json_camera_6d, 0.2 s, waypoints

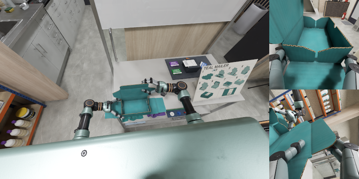R 61 -19 648, -100 -5 6, 0 -76 -65, 45, tips 0 -32 146, 12 31 147, -12 30 146. L -95 137 755, 92 10 39, 11 87 -49, 126, tips 0 80 143, 12 -68 148, -12 -67 148. Base. Head -7 60. Camera 754, 0 -49 -87
{"right": {"position": [0.061, -0.019, 0.648], "rotation": [-0.077, 0.647, -0.758, 0.000, -0.761, -0.649], "gripper": 0.045, "thumb": [0.000, -0.032, 0.146], "index": [0.012, 0.031, 0.147], "middle": [-0.012, 0.030, 0.146]}, "left": {"position": [-0.095, 0.137, 0.755], "rotation": [0.386, -0.491, -0.781, 0.112, 0.865, -0.489], "gripper": 0.126, "thumb": [0.000, 0.080, 0.143], "index": [0.012, -0.068, 0.148], "middle": [-0.012, -0.067, 0.148]}, "base": [0.000, 0.000, 0.000], "head": [-0.121, 1.052]}

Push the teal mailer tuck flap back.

{"right": {"position": [0.061, -0.027, 0.658], "rotation": [-0.151, 0.733, -0.663, 0.030, -0.667, -0.744], "gripper": 0.045, "thumb": [0.000, -0.031, 0.146], "index": [0.012, 0.030, 0.146], "middle": [-0.012, 0.030, 0.147]}, "left": {"position": [-0.095, 0.138, 0.756], "rotation": [0.394, -0.498, -0.772, 0.118, 0.861, -0.495], "gripper": 0.115, "thumb": [0.000, 0.056, 0.151], "index": [0.012, -0.048, 0.153], "middle": [-0.012, -0.042, 0.152]}, "base": [0.000, -0.001, 0.000], "head": [-0.121, 1.052]}
